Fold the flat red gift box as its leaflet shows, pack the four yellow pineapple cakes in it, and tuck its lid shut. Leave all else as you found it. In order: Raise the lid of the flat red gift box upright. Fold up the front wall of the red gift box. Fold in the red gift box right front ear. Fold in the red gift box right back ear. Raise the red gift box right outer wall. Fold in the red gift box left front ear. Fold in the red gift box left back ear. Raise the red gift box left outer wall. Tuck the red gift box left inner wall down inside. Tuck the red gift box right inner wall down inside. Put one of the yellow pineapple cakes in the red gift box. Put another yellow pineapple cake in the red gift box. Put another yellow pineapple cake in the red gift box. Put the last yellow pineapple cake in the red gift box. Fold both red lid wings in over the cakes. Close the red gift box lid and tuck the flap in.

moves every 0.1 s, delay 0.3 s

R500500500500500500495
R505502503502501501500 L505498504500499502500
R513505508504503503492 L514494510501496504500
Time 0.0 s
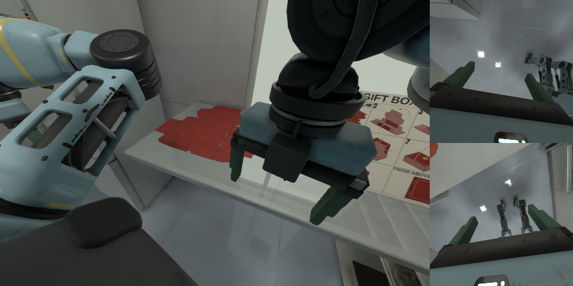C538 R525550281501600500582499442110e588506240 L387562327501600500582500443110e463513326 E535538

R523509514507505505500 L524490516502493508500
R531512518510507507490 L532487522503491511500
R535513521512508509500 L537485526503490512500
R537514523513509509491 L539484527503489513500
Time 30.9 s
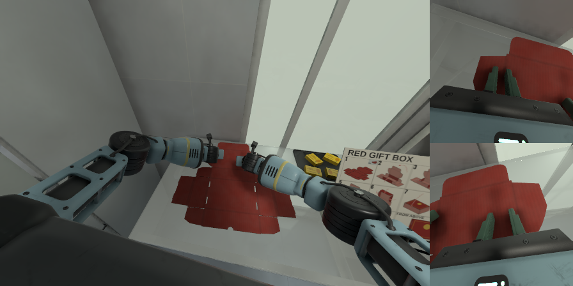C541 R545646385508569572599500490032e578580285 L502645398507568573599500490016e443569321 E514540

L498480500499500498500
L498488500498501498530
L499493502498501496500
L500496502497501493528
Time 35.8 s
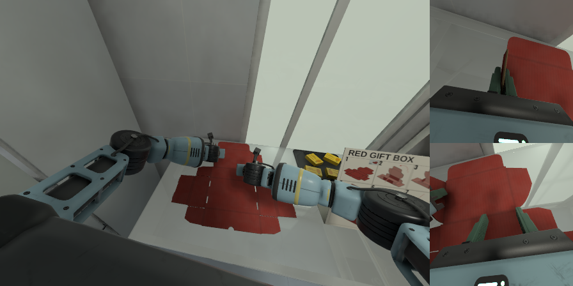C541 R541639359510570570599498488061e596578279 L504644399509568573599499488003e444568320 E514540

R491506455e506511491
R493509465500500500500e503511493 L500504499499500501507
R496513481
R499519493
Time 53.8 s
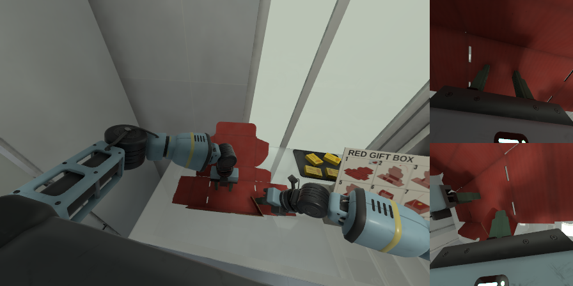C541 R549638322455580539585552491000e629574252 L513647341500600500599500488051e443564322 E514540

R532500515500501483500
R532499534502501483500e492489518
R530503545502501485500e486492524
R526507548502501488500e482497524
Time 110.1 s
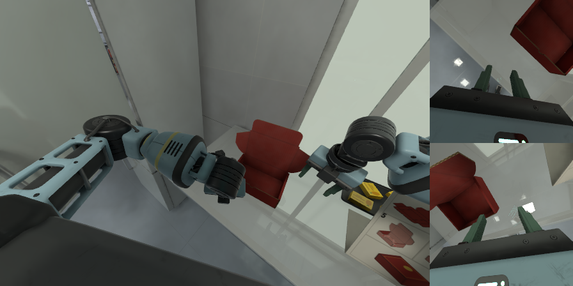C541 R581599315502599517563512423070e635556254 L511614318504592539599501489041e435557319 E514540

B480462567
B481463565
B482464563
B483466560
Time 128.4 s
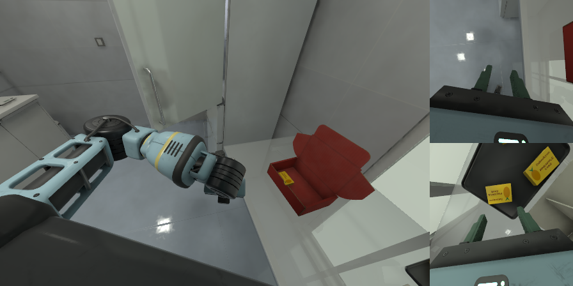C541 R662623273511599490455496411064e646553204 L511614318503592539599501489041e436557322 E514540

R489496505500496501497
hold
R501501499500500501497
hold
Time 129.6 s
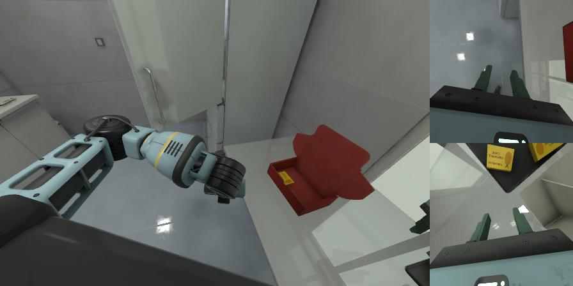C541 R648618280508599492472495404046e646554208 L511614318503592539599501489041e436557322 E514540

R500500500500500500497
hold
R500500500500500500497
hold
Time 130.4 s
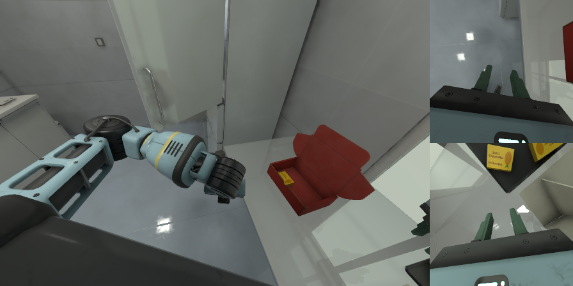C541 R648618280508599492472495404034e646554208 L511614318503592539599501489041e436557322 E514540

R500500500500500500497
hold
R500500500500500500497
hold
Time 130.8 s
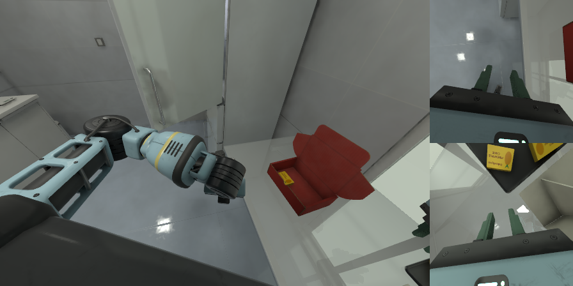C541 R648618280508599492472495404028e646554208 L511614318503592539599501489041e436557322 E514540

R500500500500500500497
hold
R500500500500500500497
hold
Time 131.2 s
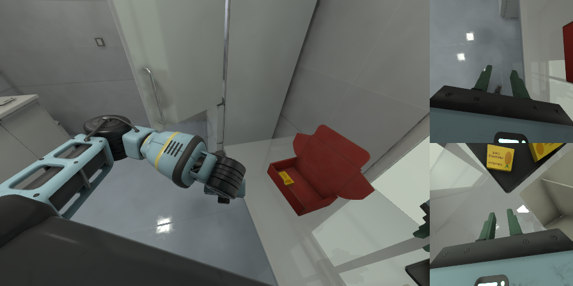C541 R648618280508599492472495404022e646554208 L511614318503592539599501489041e436557322 E514540

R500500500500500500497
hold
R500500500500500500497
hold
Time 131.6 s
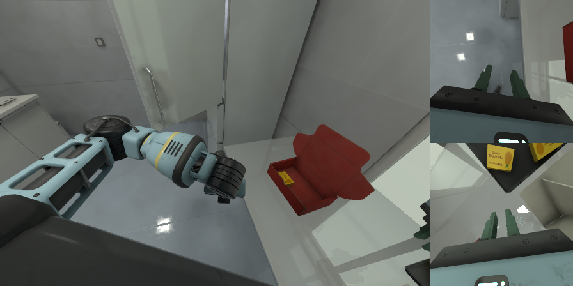C541 R648618280508599492472495404016e646554208 L511614318503592539599501489041e436557322 E514540

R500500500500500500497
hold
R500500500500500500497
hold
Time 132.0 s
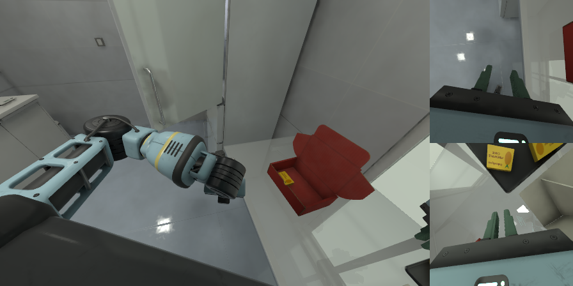C541 R648618280508599492472495404010e646554208 L511614318503592539599501489041e436557322 E514540

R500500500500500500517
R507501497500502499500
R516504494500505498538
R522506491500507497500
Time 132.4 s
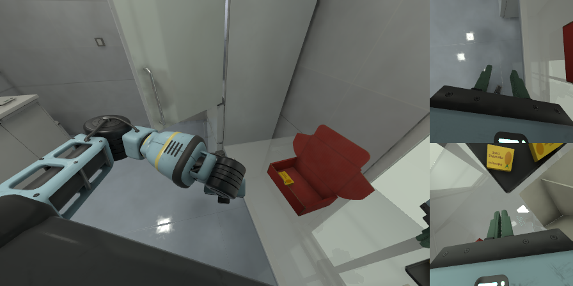C541 R648618280508599492472495404004e646554208 L511614318503592539599501489041e436557322 E514540

R524508490500507497531
R526510488499508497500
R528512486499509496526
R530517483500511495500
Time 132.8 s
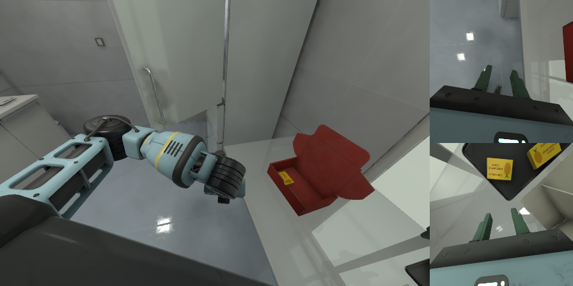C541 R656620277510599491463496407056e646554206 L511614318503592539599501489041e436557322 E514540

R531522481500512495511
R528523482500511495500
R521521485500509496500
R512514490500506497500
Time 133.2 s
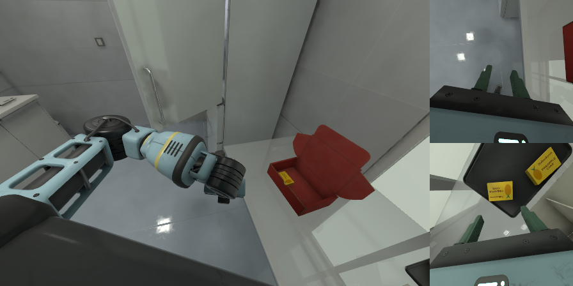C541 R669627269515598488448498414089e646554203 L511614318503592539599501489041e436557322 E514540

hold
R500500500
hold
hold
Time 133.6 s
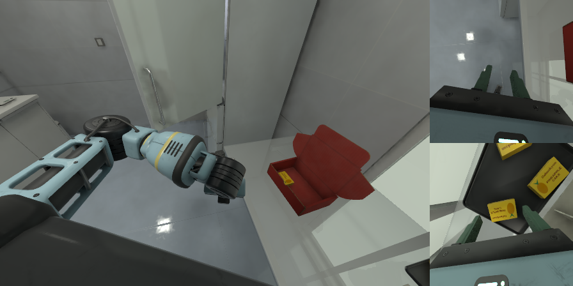C541 R675634265518597487440500420089e646554202 L511614318503592539599501489041e436557322 E514540

R499511500503501509497
R498521499507502516496
R500526499506502511497
R500524500502501504500
R499516500500500501497
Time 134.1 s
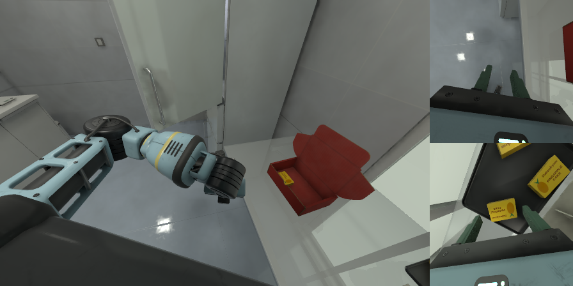C541 R675637265509599490440498420085e646555203 L511614318504592539599501489041e436557322 E514540

hold
R500500499500500499497
hold
R500500500500500500497
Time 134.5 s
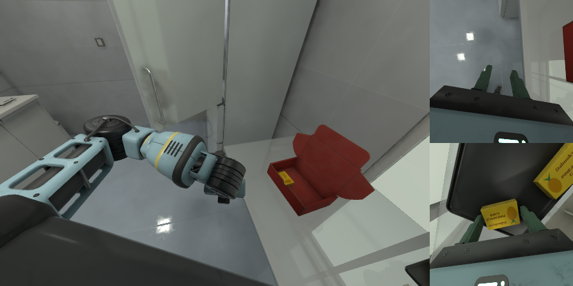C541 R675645265502600493439496421080e645558204 L511614318503592539599501489041e436557322 E514540

hold
R500500500500500500497
hold
R500500500500500500497
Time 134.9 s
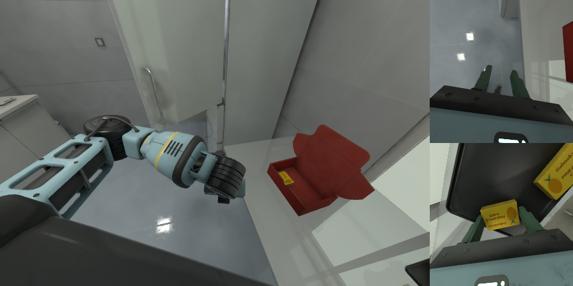C541 R675645265503600493439496421074e645558204 L511614318503592539599501489041e436557322 E514540

hold
hold
hold
hold
R498483503501498501500
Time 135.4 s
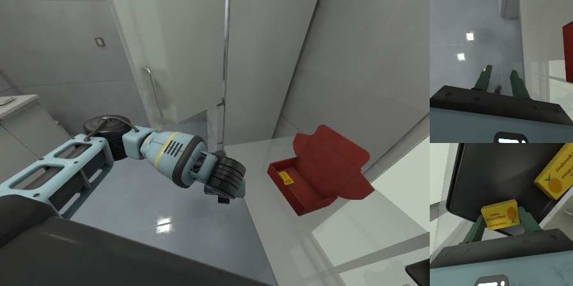C541 R675645265503600493439496421069e645558204 L511614318503592539599501489041e436557322 E514540

R495467508501496502500
R484460517503490505500
R471462525504483508500
R463465526504480508500
R458468524503480507500
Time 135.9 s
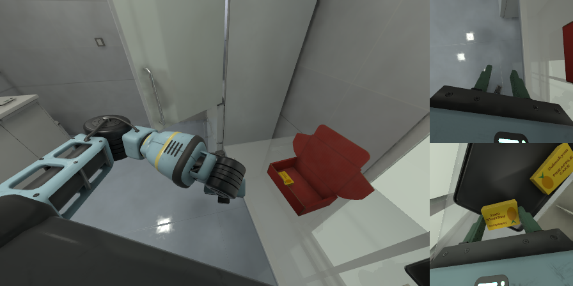C541 R671634269499600496446496416069e646555203 L511614318503592539599501489041e436557323 E514540

R455470521502482506500
R453471519502483505500
R452473519502484503500e501498512
R452474520502484502500e500499517
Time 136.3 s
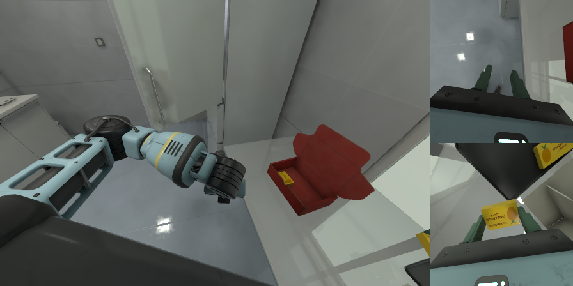C541 R653619279490599499473496404069e646554205 L511614318503592539599501489041e436557322 E514540

R451476522501485501500e499503524
R452478524501486500500e498504530
R453483528501487499500
R456484533502488498500
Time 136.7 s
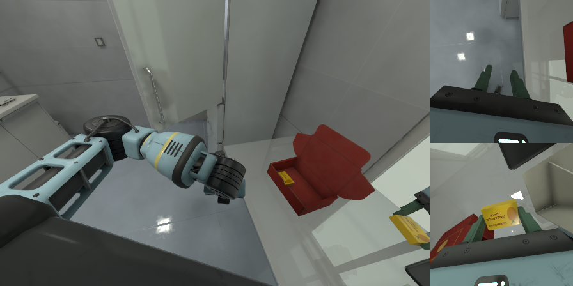C541 R632607288487599499497499400069e646554213 L511614318504592539599501489041e436557323 E514540

R460488538502490496500
R463493542502491495500
R468497547502492494500
R475501551502494494500
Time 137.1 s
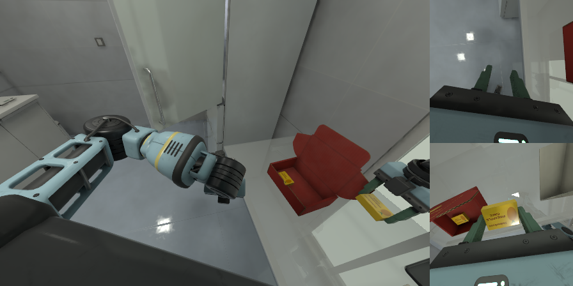C541 R613600302491600499515500401069e643557231 L511614318503592539599501489041e436557322 E514540

R482507553502495494500e472500549
R487512555502496493500e469499546
R493518555502498493500e467501543
R497524553502499494500e464504539
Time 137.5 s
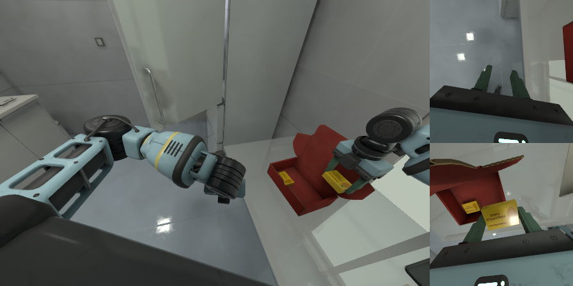C541 R601601324500600501525501403069e632558254 L511614318503592539599501489041e436557322 E514540

R502530549502499494500e463506533
R504535543502499495500
R505537530501500497500
R505531518501501498500
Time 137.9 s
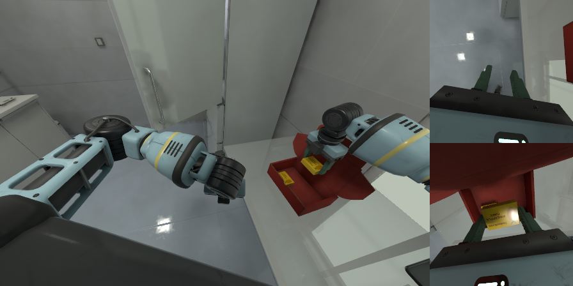C541 R599610348510599503528500404069e616559272 L511614318503592539599501489041e436557322 E514540

R505520508
R503508502501500499500
hold
hold
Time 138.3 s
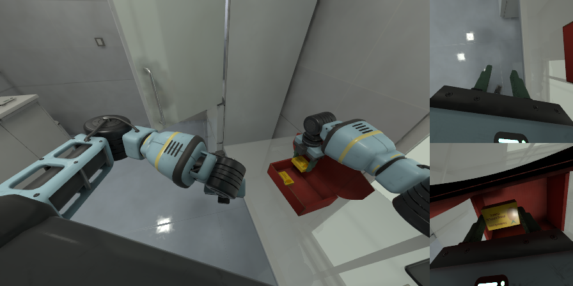C541 R601623357513599503528499404069e605564279 L511614318503592539599501489041e436557322 E514540

hold
hold
hold
hold
hold
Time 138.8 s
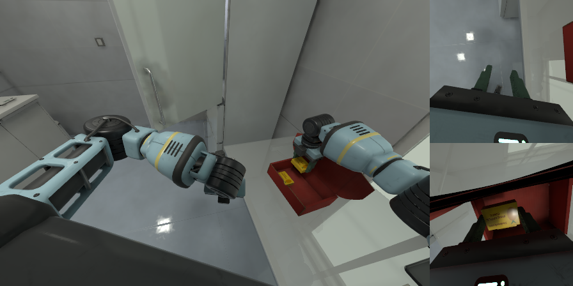C541 R601624357514599504528500404069e605564279 L511614318503592539599501489041e436557322 E514540

R501500499
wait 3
R500513500
R500526501
R500533500
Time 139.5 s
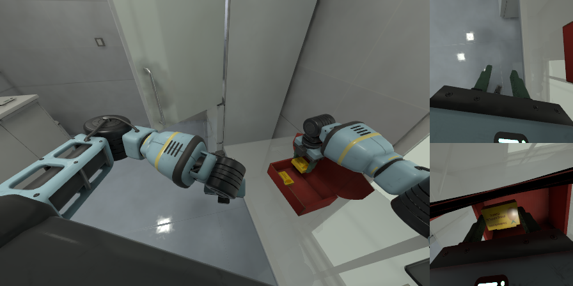C541 R601624357514599504528500404069e605564279 L511614318503592539599501489041e436557322 E514540

R500531501
R501527500
R499521500
R500516500
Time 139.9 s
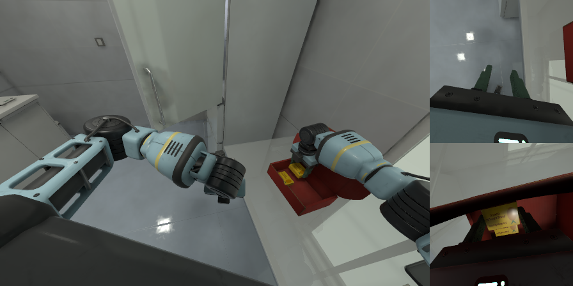C541 R601636357514599504528500404069e602570279 L511614318503592539599501489041e436557322 E514540

R500514500500500500510
R500508500
hold
hold
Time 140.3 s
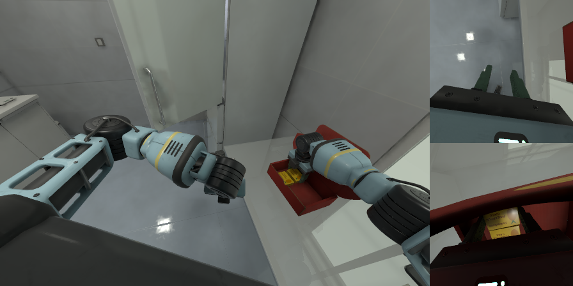C541 R601644357514599504528500404076e599574280 L511614318503592539599501489041e436557322 E514540

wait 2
R500484500
R500467500e515483498
R500453498e520477496
R499450492499499501500e522478492
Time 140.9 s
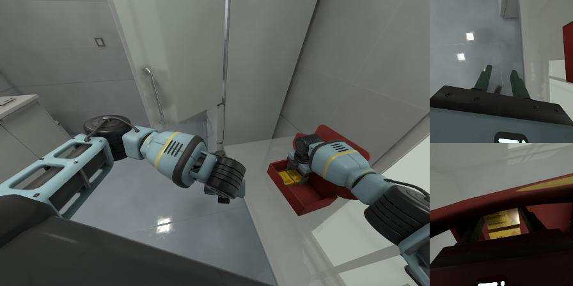C541 R601644357514599504528500404079e600573279 L511614318503592539599501489041e436557322 E514540

R498450482499497503500e530480485
R497455470499496504500
R499462459499495504500
R501468454499494505500
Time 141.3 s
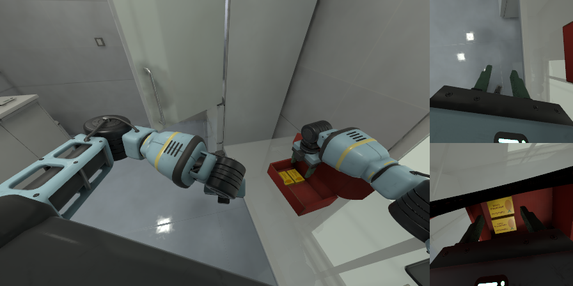C541 R601624354513599504529500404079e610563276 L511614318503592539599501489041e436557322 E514540

R505473451498494506500
R509476449497494506500
R514481449497496506500e530491458
R518485450497498506503
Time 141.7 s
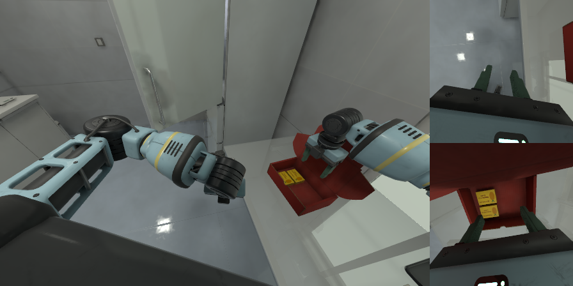C541 R600608336506600504537502407079e627560261 L511614318504592539599501489041e436557322 E514540

R524489451498499505500
R530493453498500504500
R535497457498502503500
R539500461499505502500
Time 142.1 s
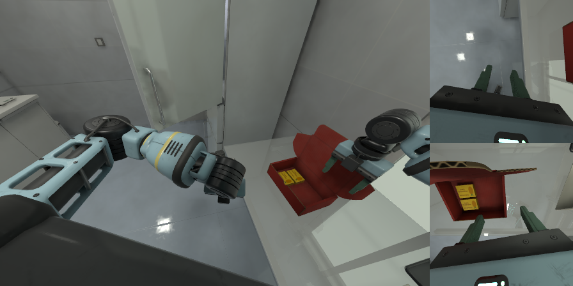C541 R607600314498600501542502409082e639557241 L511614318504592539599501489041e436557322 E514540

R543504463499507501500
R545506465500508500500
R545509468500509499500
R546511470500511498503
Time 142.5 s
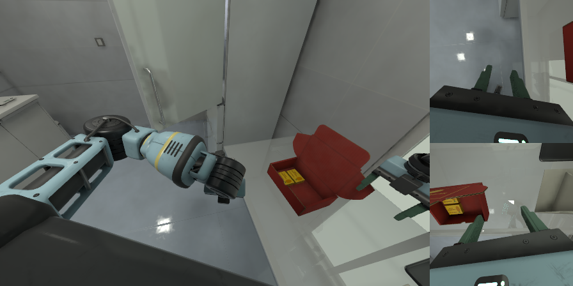C541 R623599296494600500537502407082e645554219 L511614318504592539599501489041e436557322 E514540

R546513471500512497500
R545514471500512495500
R545516470500513494500
R544517470501514494500
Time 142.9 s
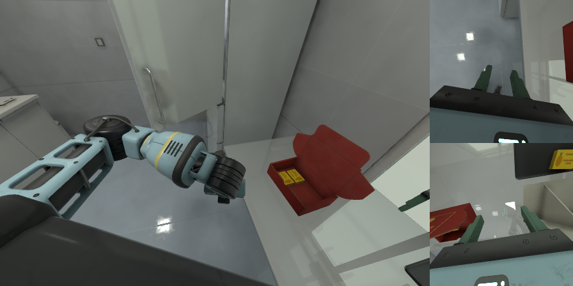C541 R643603282496600501522502403085e646550203 L511614318504592539599501489041e436557322 E514540

R544518469500514493500
R542519469499514493500
R540520468499515492500
R539520466499515492500
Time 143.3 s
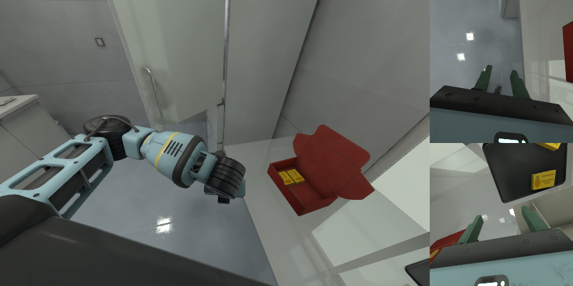C541 R663610268505600502502501400085e644546192 L511614318504592539599501489041e436557322 E514540

R537521464498515492500e497497489
R535522462498515491500e497501489
R532524462497515491500e498501493
R529525461496514492500
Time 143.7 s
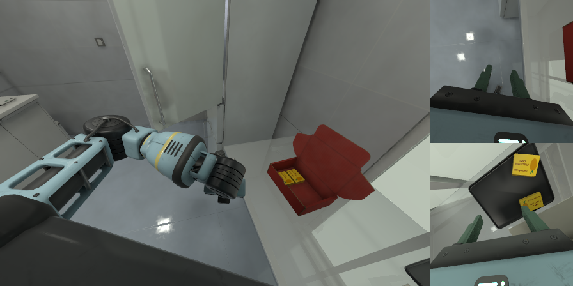C541 R681619253516599497480500402085e643544186 L511614318504592539599501489041e436557322 E514540

R522524467497511493500
R514521476498507495500
R506513487499504497500
hold
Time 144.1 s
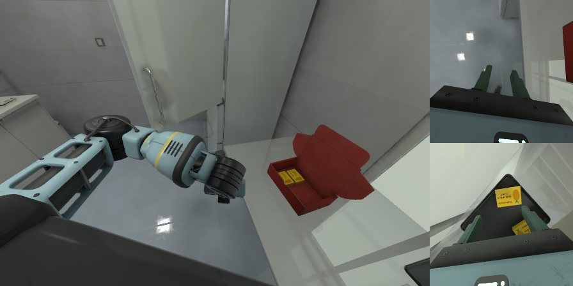C541 R694630237526596488460500409085e642544184 L511614318504592539599501489041e436557322 E514540

hold
hold
hold
R500512500500499500500
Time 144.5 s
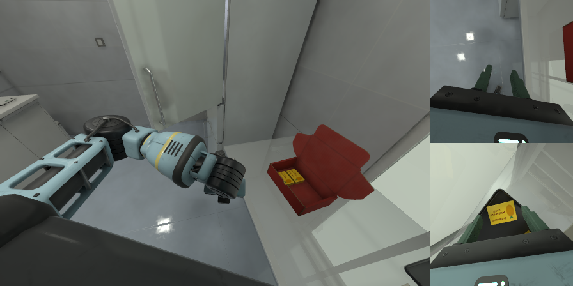C541 R697634232529595486455500411085e643544185 L511615318503592539599501489041e436557322 E514540

R500523500500498500497
R500525500
R500520500500500500497
R500512499
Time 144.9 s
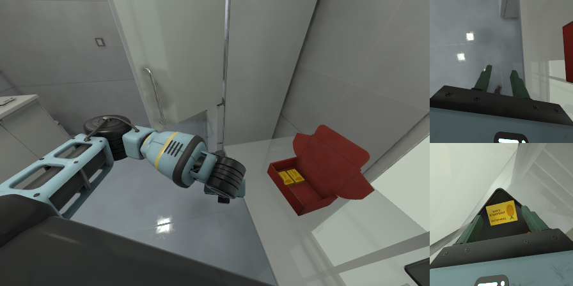C541 R697639232529595486456500410082e643546187 L511615318503592539599501489041e436557323 E514540

hold
hold
R500499500500500500497
R500500500500500500496
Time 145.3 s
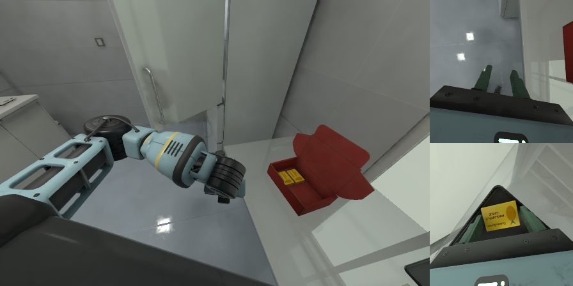C541 R697645232529595486456500410079e644548189 L511614318503592539599501489041e436557322 E514540

R500500501500500500497
hold
R500500500500500500497
hold
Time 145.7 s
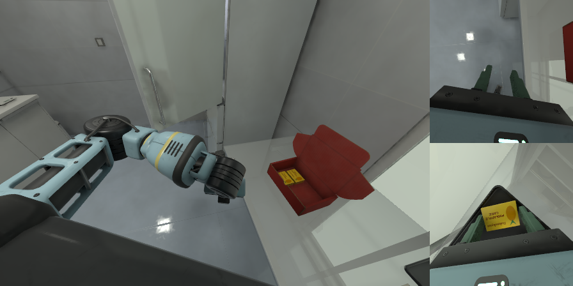C541 R697645232529595486456500410073e644548189 L511614318503592539599501489041e436557322 E514540

R500500500500500500497
hold
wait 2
R497485504501497503500
R491472511503495507500
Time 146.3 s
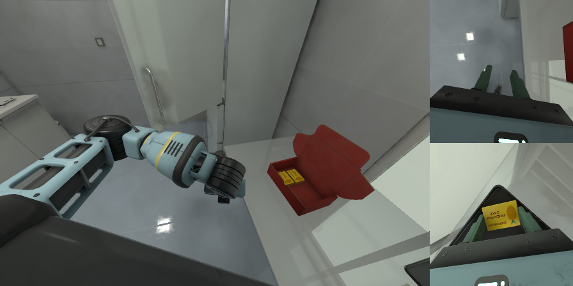C541 R697645232529595486456500410068e644548189 L511615318503592539599501489041e436557322 E514540

R479472524506490514500
R467480536508486521500
R461484542509485524500
R459485541508487524500
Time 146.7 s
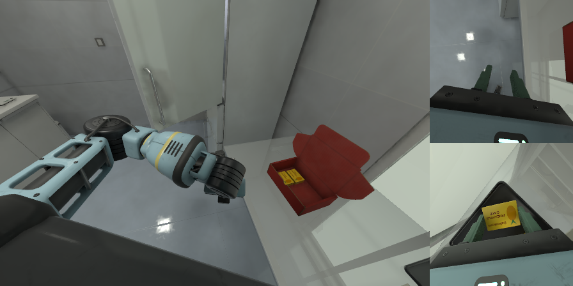C541 R692636237519598492464500407068e643545186 L511614318503592539599501489041e436557323 E514540

R457484539506489523500
R455484537504490522500
R454484536503492520500
R454484534503494517500
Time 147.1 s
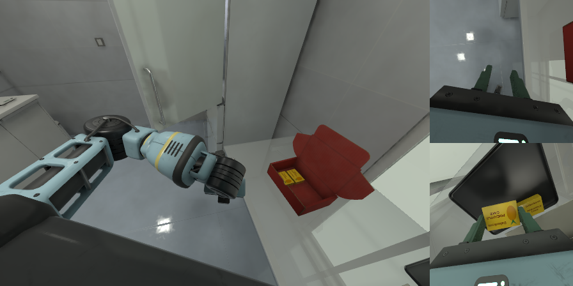C541 R674629255484599504483502401068e644548191 L511615318503592539599501489041e436557322 E514540

R453483532502496515500
R453482531501497513500
R453482529501499510500
R451483528501501507500
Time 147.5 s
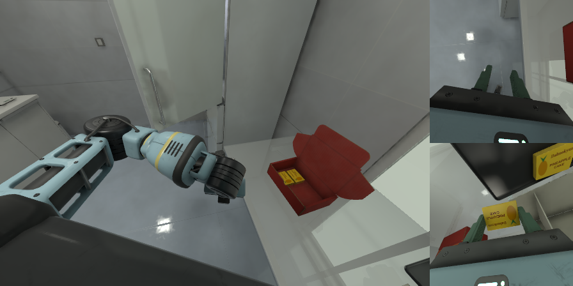C541 R654622270458591506492503400068e646552200 L511614318503592539599501489041e436557322 E514540

R452482528501501505500
R451482528500502502500e501500515
R452482529500503498500
R454483528499503494500
